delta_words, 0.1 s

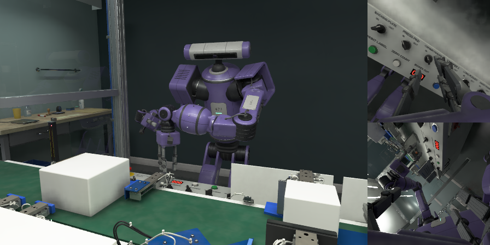R -112 297 1476, 63 20 -75, 59 51 63, 128. L -72 408 1181, 0 100 0, -93 0 -38, 40. Camera 1299, 0 17 99, 100 1 0

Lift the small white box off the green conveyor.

R right 4 down 6 near 4 tipnear 1 ccw 1 tipleft 1 open 1 L right 5 up 8 near 7 tipnear 1 cw 1 open 40
